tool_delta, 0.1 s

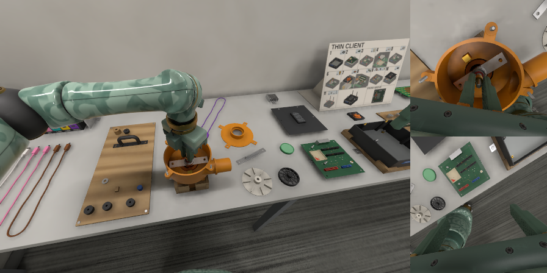R 490 232 240, 0 100 -1, 99 0 -17, 110. L -52 372 262, 0 100 0, 78 0 -62, 14. Base. Head 0 48. Camera 1290, 0 74 67, 100 0 0

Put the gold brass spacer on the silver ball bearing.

R500500500 L499500510500500500494 B500500500
